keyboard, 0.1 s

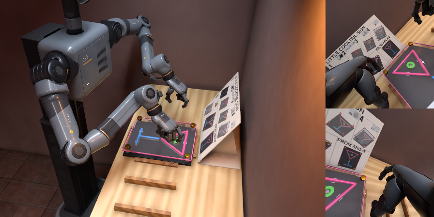R 36 855 950, 1 100 1, 81 0 -59, 39, tips 17 9 116, 27 84 117, 6 44 75, -13 40 67. L 82 855 1211, 0 100 -1, -90 0 43, 39, tips 17 -9 116, 27 -84 116, 6 -44 75, -13 -40 67. Base. Camera 1006, 1 59 81, 100 -1 0

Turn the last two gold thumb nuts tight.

R> r1 x1
